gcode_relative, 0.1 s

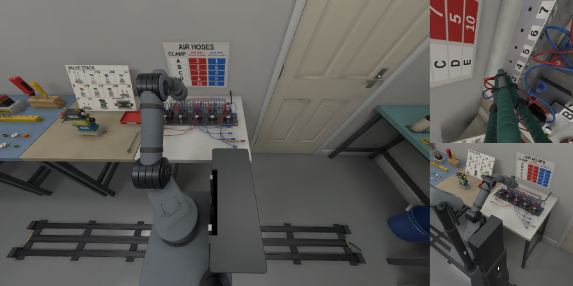R 164 -774 960, 2 -72 -69, -85 35 -39, 15. Base. Head -89 52. Camera -59 94 1548, 1 -62 -79, -100 -1 0

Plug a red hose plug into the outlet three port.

G91 G1 X0.1 Y0.0 Z-2.6 A0.0 B0.0 C0.0 S0.0
